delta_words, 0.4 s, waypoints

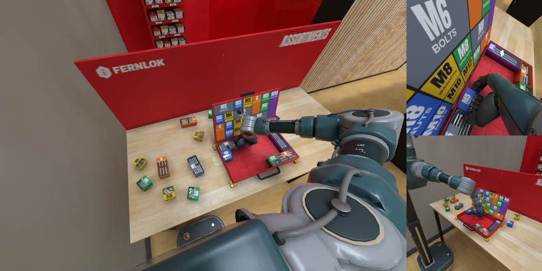R 218 664 422, -34 94 7, 90 30 32, 55, tips 16 10 125, 24 80 126, 6 80 126, -10 43 56, -22 42 51. Base. Head -20 55. Camera 712, 0 82 57, 100 0 0

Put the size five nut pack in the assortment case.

R left 13 up 1 near 5 tipaway 0 open 22t499492500i500512500m500515499r500497508l500498505 B500500500
